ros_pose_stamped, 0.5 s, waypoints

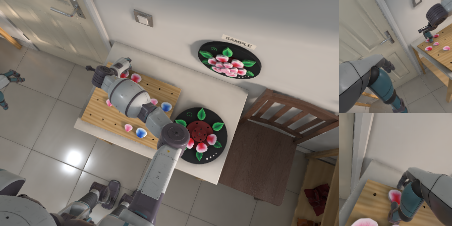R 708 158 29, 0 0 -100, 96 -27 0, 29, tips 24 24 133, 25 93 135, 9 54 93. L 379 521 235, 1 0 -100, -100 0 -1, 119, tips 22 14 152, 30 -130 154, 6 -130 154. Base. Camera 288 -267 1412, 21 8 -97, 36 -93 0
right_pose: {position: {x: 0.7077, y: 0.1584, z: 0.0291}, orientation: {x: 0.796, y: 0.606, z: 0.000, w: 0.002}}
right_gripper: {position: 0.0293}
right_thumb: {thumb_x: 0.0241, thumb_y: 0.0237, thumb_z: 0.1335}
right_index: {index_x: 0.0248, index_y: 0.0926, index_z: 0.1352}
right_middle: {middle_x: 0.0087, middle_y: 0.0543, middle_z: 0.0929}
left_pose: {position: {x: 0.3793, y: 0.5211, z: 0.2351}, orientation: {x: -0.707, y: 0.707, z: -0.001, w: 0.004}}
left_gripper: {position: 0.1190}
left_thumb: {thumb_x: 0.0215, thumb_y: 0.0136, thumb_z: 0.1519}
left_index: {index_x: 0.0299, index_y: -0.1296, index_z: 0.1536}
left_middle: {middle_x: 0.0058, middle_y: -0.1301, middle_z: 0.1545}
base: {forward: 0.0000, left: 0.0000, turn_left: 0.000}

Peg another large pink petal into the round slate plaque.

right_pose: {position: {x: 0.7079, y: 0.1584, z: 0.0235}, orientation: {x: 0.796, y: 0.606, z: 0.001, w: 0.003}}
right_gripper: {position: 0.0294}
right_middle: {middle_x: 0.0088, middle_y: 0.0543, middle_z: 0.0931}
left_pose: {position: {x: 0.3792, y: 0.5212, z: 0.2353}, orientation: {x: -0.707, y: 0.707, z: -0.001, w: 0.004}}
